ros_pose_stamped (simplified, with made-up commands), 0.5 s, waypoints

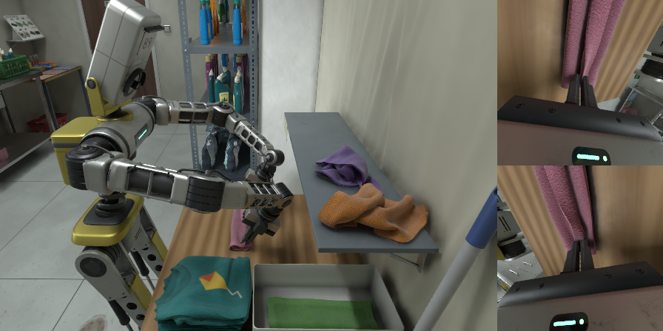R 427 -76 863, -49 10 -87, 87 0 -49, 5. L 420 148 863, -49 -8 -87, -87 0 50, 5. Base. Camera 462 -931 1559, -3 89 -45, 100 3 -1
right_pose: {position: {x: 0.4272, y: -0.0760, z: 0.8631}, orientation: {x: -0.693, y: -0.673, z: 0.145, w: 0.215}}
right_gripper: {position: 0.0047}
left_pose: {position: {x: 0.4197, y: 0.1481, z: 0.8631}, orientation: {x: 0.691, y: -0.675, z: -0.156, w: 0.207}}
left_gripper: {position: 0.0048}
base: {forward: 0.0000, left: 0.0000, turn_left: 0.000}

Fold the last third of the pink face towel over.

right_pose: {position: {x: 0.4270, y: -0.0760, z: 0.8624}, orientation: {x: -0.692, y: -0.672, z: 0.148, w: 0.216}}
right_gripper: {position: 0.0157}
left_pose: {position: {x: 0.4193, y: 0.1482, z: 0.8628}, orientation: {x: 0.690, y: -0.675, z: -0.158, w: 0.210}}
left_gripper: {position: 0.0158}
